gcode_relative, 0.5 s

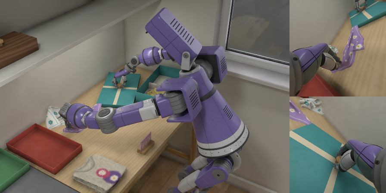R 671 -280 40, 0 3 -100, 92 40 1, 17, tips 15 34 123, 20 64 125, 4 68 124, -12 62 122. L 666 223 59, 5 -5 -100, -71 70 -7, 0, tips 14 -48 123, 22 -56 127, 4 -42 123, -13 -47 122. Base. Camera -444 1368 1281, 41 -73 -55, -87 -49 0

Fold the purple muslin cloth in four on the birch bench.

T1 G91 G1 X0.5 Y-0.2 Z0.3 A0.0 B0.0 C0.0 S2.1
T2 G91 G1 X-1.9 Y16.2 Z7.1 A0.0 B0.0 C0.0 S0.3
